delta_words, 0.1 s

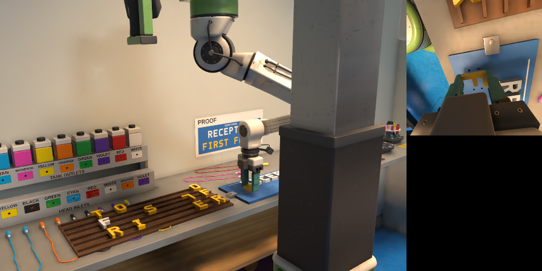R 169 508 1294, 0 100 0, -56 0 83, 49. Base. Camera 1406, -1 23 97, 100 2 0

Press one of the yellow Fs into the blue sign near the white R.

R down 9 away 1 close 10 B500500500
